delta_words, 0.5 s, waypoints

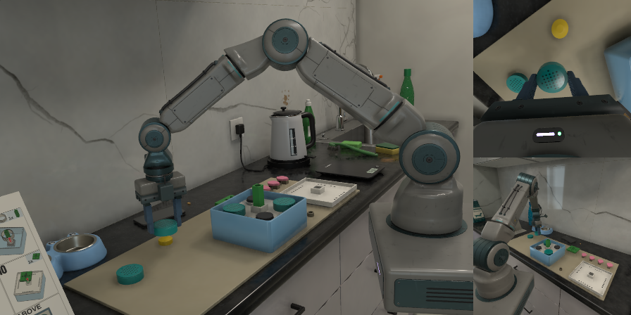R -204 409 999, -3 100 5, 87 0 49, 59. Base. Camera 506, -2 25 97, 100 7 0

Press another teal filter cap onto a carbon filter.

R right 192 up 40 away 36 cw 16 close 11 B500500500
